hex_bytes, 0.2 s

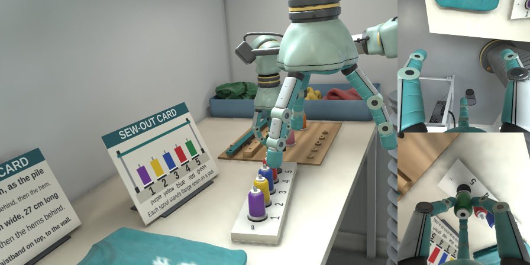R 163 383 1126, 0 100 0, -8 0 -100, 32, tips 0 -24 147, 21 12 146, -21 11 146. L 135 185 524, 0 100 0, -13 0 99, 142, tips 0 82 147, 71 -41 147, -71 -41 147. Camera 506, -3 29 96, 99 11 0

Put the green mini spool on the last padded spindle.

8067FE931800800800E0A800800800800800800800800800800800800800800800000800800800800800800800800800
